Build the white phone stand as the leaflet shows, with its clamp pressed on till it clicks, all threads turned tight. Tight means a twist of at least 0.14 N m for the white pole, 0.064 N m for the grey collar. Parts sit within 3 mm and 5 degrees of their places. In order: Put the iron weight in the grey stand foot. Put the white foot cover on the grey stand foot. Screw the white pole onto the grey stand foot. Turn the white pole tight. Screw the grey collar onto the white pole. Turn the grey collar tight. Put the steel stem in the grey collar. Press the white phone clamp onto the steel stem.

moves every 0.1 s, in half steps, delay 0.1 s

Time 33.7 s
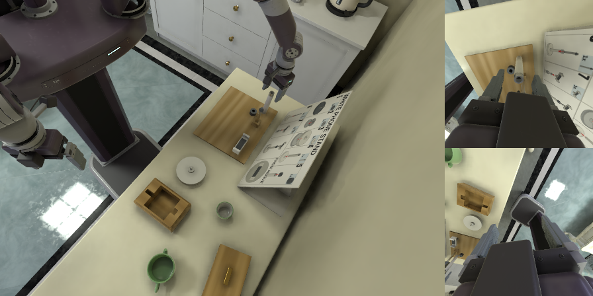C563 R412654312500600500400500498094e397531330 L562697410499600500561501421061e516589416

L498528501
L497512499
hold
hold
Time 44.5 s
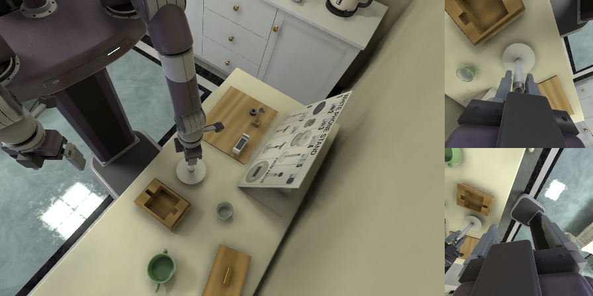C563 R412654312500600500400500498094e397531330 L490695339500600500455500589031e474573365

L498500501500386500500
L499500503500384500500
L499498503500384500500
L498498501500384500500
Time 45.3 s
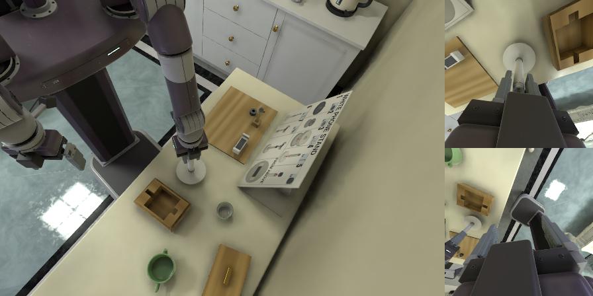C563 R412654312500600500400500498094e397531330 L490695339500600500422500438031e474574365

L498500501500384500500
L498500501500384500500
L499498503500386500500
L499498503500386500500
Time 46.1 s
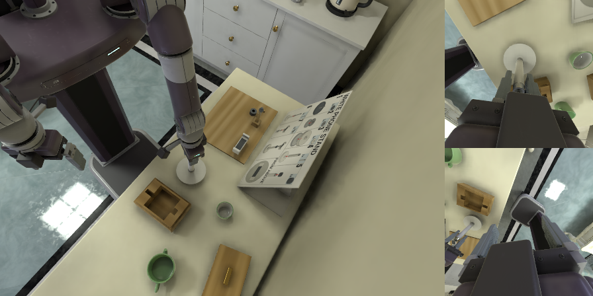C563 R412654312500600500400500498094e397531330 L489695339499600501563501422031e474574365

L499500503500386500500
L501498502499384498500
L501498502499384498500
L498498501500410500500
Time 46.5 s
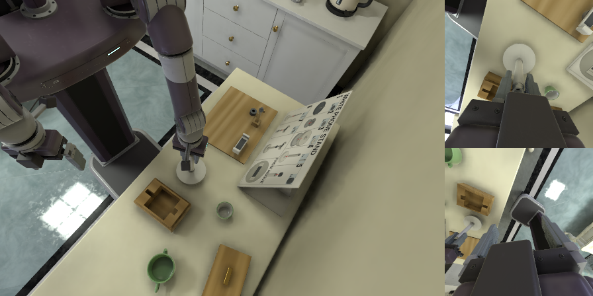C563 R412654312500600500400500498094e397531330 L490695339500600500600500494031e474574365

L498498501500454500500
hold
hold
hold
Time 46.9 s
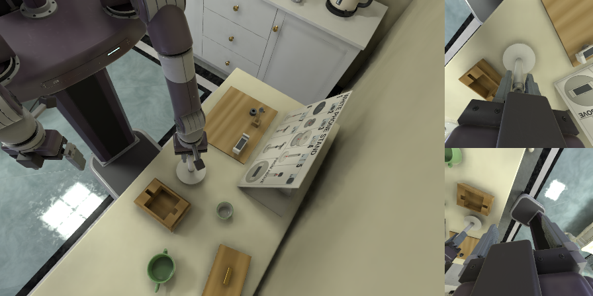C563 R412654312500600500400500498094e397531330 L490695339500600500599500515031e474574365

L499498503500502500469
hold
L499500503500500500500
hold
L499504503
L499508503
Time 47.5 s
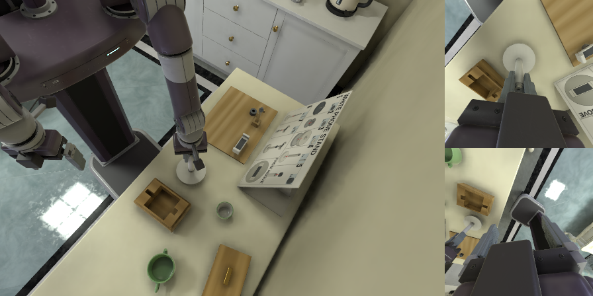C563 R412654312500600500400500498094e397531330 L490695339500600500599500514019e474574365

hold
hold
L499508503500526500500
L499508503500570500500
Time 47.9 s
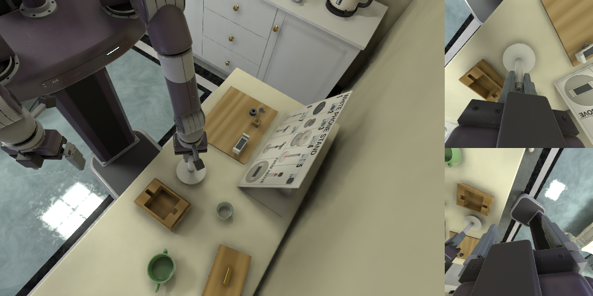C563 R412654312500600500400500498094e397531329 L490695339500600500600500508019e474574364

L499508503500602500500
L499508503500614500500
L499508503500616500500
L499508503500616500500
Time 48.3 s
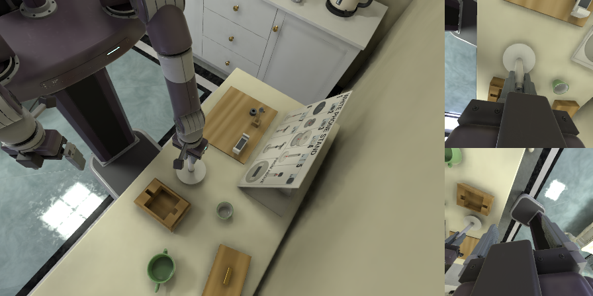C563 R412654312500600500400500498094e397531329 L490695339500600500577500436019e474574364

L499508503500618500500
L499508503500618500500
L499508503500616500500
L499506503500616500500
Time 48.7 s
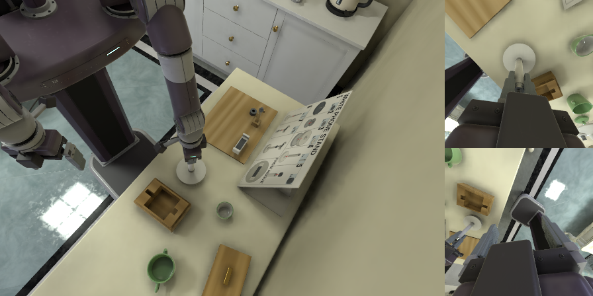C563 R412654312500600500400500498094e397531330 L490695339500600500493500400019e474574365

L499506503500616500500
L499508503500618500500
L499508503500618500500
L499508503500616500500
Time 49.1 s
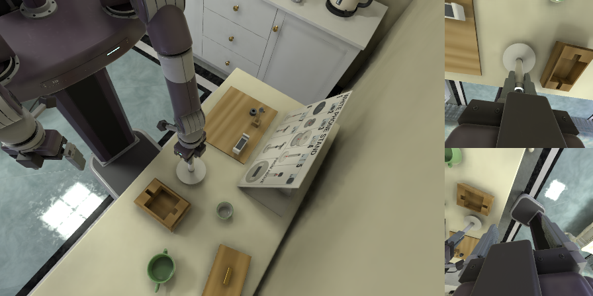C563 R412654312500600500400500498094e397531330 L490695339500600500421500438019e474574365

L499506503500616500500
L499506503500616500500
L499508503500616500500
L499508503500618500500
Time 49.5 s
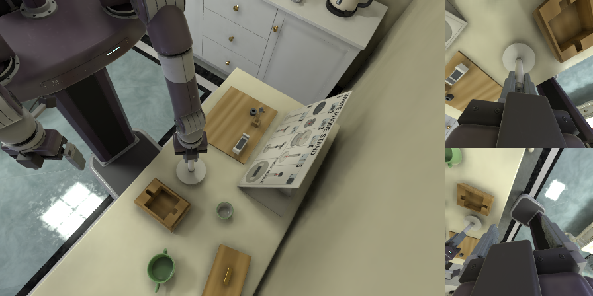C563 R412654312500600500400500498094e397531330 L490695339500600500400500506019e474574365

L499508503500618500500
L499508503500616500500
L499508503500616500500
L499508503500618500500
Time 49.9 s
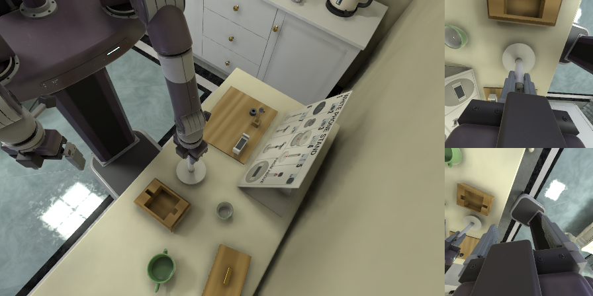C563 R412654312500600500400500498094e397531330 L490695339500600500438499578019e474574365

L499508503500618500500
L499506503500616500500
L499508503498616501500
L499508503498616501500
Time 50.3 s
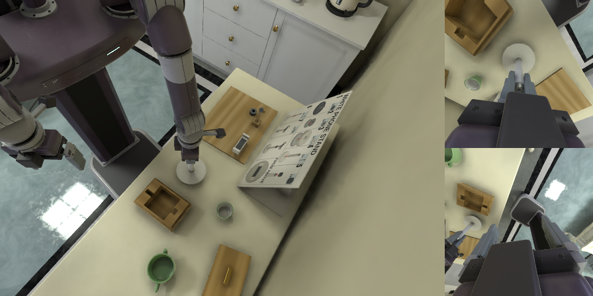C563 R412654312500600500400500498094e397531330 L490695339500600501517500599019e474574365

L499508503500592500512
L499506503500548500500
hold
L499492503
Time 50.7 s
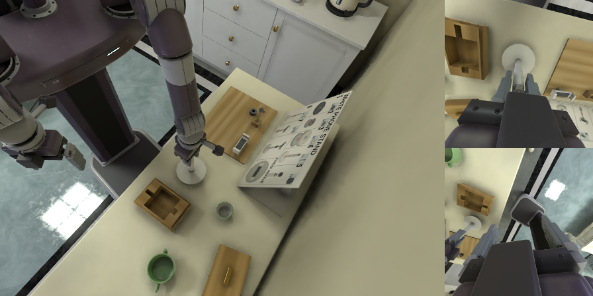C563 R412654312500600500400500498094e397531330 L490696339499600501556500583031e474575364

L498490504499476498500
L497492502500430500500
L498496501500398500500
L500498500500386500500
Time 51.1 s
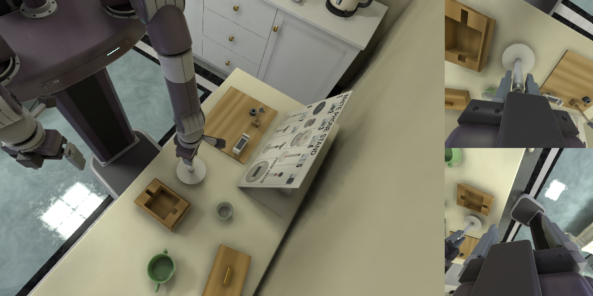C563 R412654312500600500400500498094e397531330 L489695339500600500517500599031e474574365

L499498503500384500500
L499498503500384500500
L499498503500384500500
L498500501500386500500
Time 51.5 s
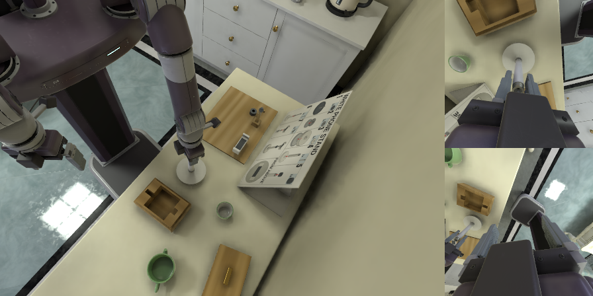C563 R412654312500600500400500498094e397531330 L490695339500600500437500578031e474574365

L498500501500386500500
L498498501500384500500
L499498503500384500500
L501498502500384500500
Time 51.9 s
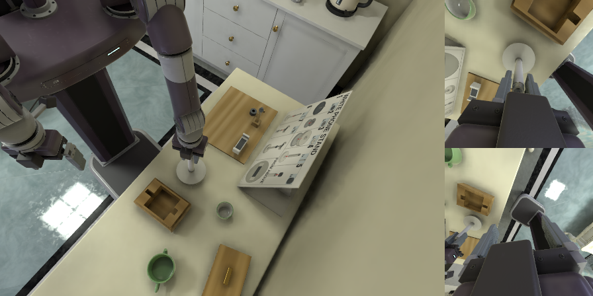C563 R412654312500600500400500498094e397531330 L489695339500600500400500495031e474574365

L501500502501386502500
L498500501501386502500
L498500501500384500500
L499498503500384500500
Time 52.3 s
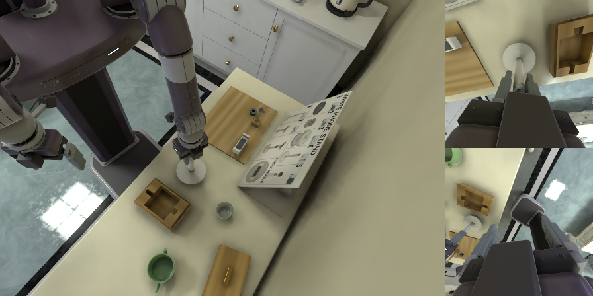C563 R412654312500600500400500498094e397531330 L490695339500600500429500430031e474574365

L499498503500384500500
L499498503500386500500
L498498501500386500500
L498498501500384500500
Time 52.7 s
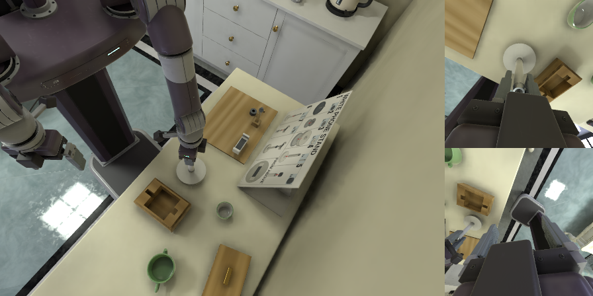C563 R412654312500600500400500498094e397531330 L490695339500600500504500400031e474574365

L498500501500384500500
L499500503500386500500
L499498503500386500500
L499498503500384500500
